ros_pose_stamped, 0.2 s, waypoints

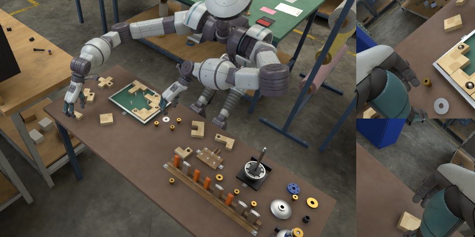R 904 -389 59, 0 0 -100, 97 22 0, 60, tips 21 18 153, 30 98 155, 6 98 155. L 581 3 115, 0 0 -100, -99 17 0, 49, tips 21 -23 153, 30 -92 155, 5 -92 155. Base. Camera 1453 703 1243, -55 -40 -73, -64 77 6
right_pose: {position: {x: 0.9038, y: -0.3890, z: 0.0590}, orientation: {x: 0.624, y: 0.782, z: -0.002, w: 0.000}}
right_gripper: {position: 0.0598}
right_thumb: {thumb_x: 0.0213, thumb_y: 0.0179, thumb_z: 0.1530}
right_index: {index_x: 0.0298, index_y: 0.0983, index_z: 0.1546}
right_middle: {middle_x: 0.0059, middle_y: 0.0980, middle_z: 0.1545}
left_pose: {position: {x: 0.5810, y: 0.0034, z: 0.1152}, orientation: {x: 0.643, y: -0.766, z: 0.000, w: 0.000}}
left_gripper: {position: 0.0485}
left_thumb: {thumb_x: 0.0212, thumb_y: -0.0232, thumb_z: 0.1532}
left_index: {index_x: 0.0297, index_y: -0.0921, index_z: 0.1551}
left_middle: {middle_x: 0.0053, middle_y: -0.0923, middle_z: 0.1545}
base: {forward: 0.0000, left: 0.0000, turn_left: 0.000}

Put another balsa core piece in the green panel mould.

right_pose: {position: {x: 0.9025, y: -0.3884, z: 0.0530}, orientation: {x: 0.624, y: 0.782, z: -0.002, w: 0.000}}
right_gripper: {position: 0.0570}
right_thumb: {thumb_x: 0.0213, thumb_y: 0.0199, thumb_z: 0.1530}
right_index: {index_x: 0.0298, index_y: 0.0962, index_z: 0.1547}
right_middle: {middle_x: 0.0059, middle_y: 0.0960, middle_z: 0.1545}
left_gripper: {position: 0.0487}
left_thumb: {thumb_x: 0.0211, thumb_y: -0.0234, thumb_z: 0.1532}
left_index: {index_x: 0.0296, index_y: -0.0919, index_z: 0.1550}
left_middle: {middle_x: 0.0054, middle_y: -0.0924, middle_z: 0.1545}
base: {forward: -0.0001, left: 0.0001, turn_left: 0.000}
